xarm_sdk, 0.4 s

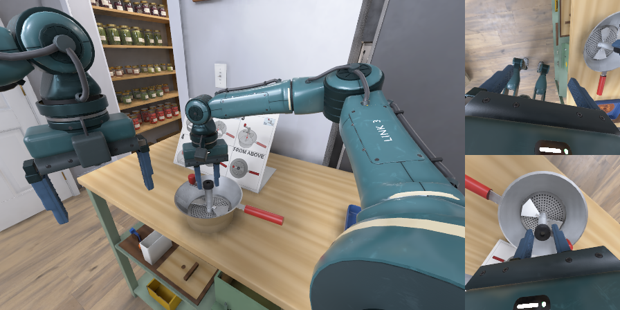R 498 -290 123, -1 -1 -100, 40 92 -1, 37. L 412 -60 251, 0 0 -100, 0 -100 0, 110. Base. Camera 100 -57 453, 69 -56 -47, -63 -78 0
right.set_servo_cartesian([498.0, -290.0, 123.4, -179.4, -0.5, 156.5])
right.set_gripper_position(288)
left.set_servo_cartesian([412.4, -59.7, 250.9, 180.0, 0.0, 0.0])
left.set_gripper_position(850)
base.move(0.0, 0.0, 0.0)

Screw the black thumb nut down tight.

right.set_servo_cartesian([498.2, -290.4, 123.8, -179.5, -0.6, 155.2])
right.set_gripper_position(164)
left.set_servo_cartesian([412.4, -59.9, 250.9, 180.0, 0.0, 0.0])
base.move(0.0, 0.1, 0.0)
